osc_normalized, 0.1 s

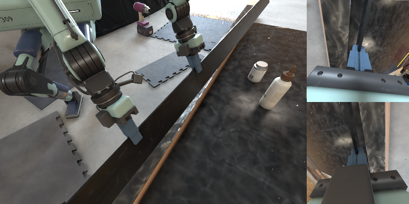R 436 242 303, 39 30 -87, -64 -59 -49, 5. L 186 520 295, 38 31 -87, 64 59 49, 5. Camera 651 269 678, -66 9 -75, 19 98 -5

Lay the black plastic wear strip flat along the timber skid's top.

[0.000, -0.021, 0.000, 0.024, -0.026, 0.016, 1.00, -0.015, -0.036, 0.019, 0.024, -0.026, 0.017, 0.99]
